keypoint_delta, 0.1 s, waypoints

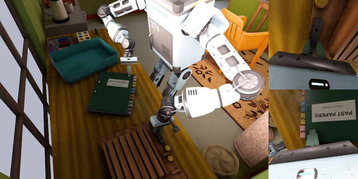R -17 758 850, 4 82 -58, -100 1 -5, 0. L 138 789 439, -14 99 -5, -91 -15 -38, 21. Base. Camera 813, 2 73 68, 100 -2 0

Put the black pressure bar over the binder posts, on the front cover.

R500501499500501502500501502 L500500500505500502493498497 B500500500
